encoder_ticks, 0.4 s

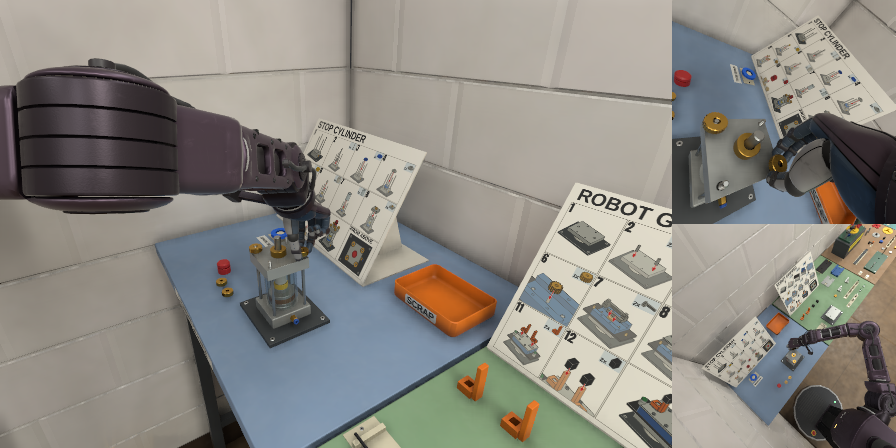R joints 102 51 -119 101 87 -32 10, 533 -156 995, 0 0 -100, 75 67 0, 16, tips 13 23 104, 21 51 106, 6 52 106, -8 34 55, -18 32 50. Torso joints 723. Base. Camera 278 -690 1328, 47 77 -44, 85 -52 -1
3210,2633,689,3200,3041,1680,2159,16,13,23,104,21,51,106,6,52,106,-8,34,55,-18,32,50,723,0,0,2048

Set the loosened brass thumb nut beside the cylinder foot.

3196,2634,708,3177,3117,1673,2044,0,15,43,97,18,41,102,5,43,101,-8,34,52,-17,33,47,723,0,0,2048
